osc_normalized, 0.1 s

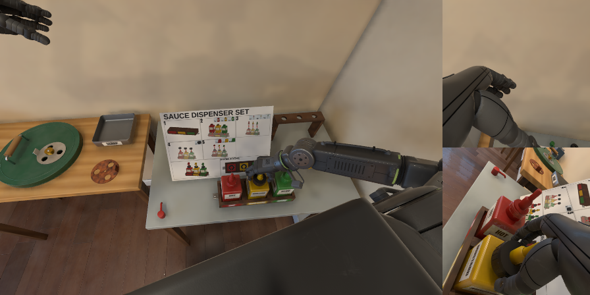R 345 -253 142, -1 -2 -100, 52 86 -2, 53, tips 13 6 105, 20 72 106, 5 72 106, -8 34 52, -18 32 48. L 562 142 610, 8 -81 -59, -99 -11 2, 81, tips 13 10 103, 18 -89 104, 3 -89 105, -11 -90 102, -24 -88 86. Base. Head -20 56. Camera 121 -25 768, 52 -19 -83, -34 -94 0

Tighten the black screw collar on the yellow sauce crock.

[0.000, 0.000, 0.000, 0.001, 0.001, 0.306, -0.32, 0.000, 0.000, 0.000, 0.000, 0.000, 0.000, 0.000, 0.000, 0.000, 0.000, 0.000, 0.000, 0.000, 0.000, 0.000, -0.002, 0.001, 0.001, 0.000, 0.000, 0.000, -1.00, 0.000, 0.000, 0.000, 0.000, 0.000, 0.000, 0.000, 0.000, 0.000, 0.000, 0.000, 0.000, 0.000, 0.000, 0.000, 0.000, 0.000, 0.000, 0.000, 0.000]
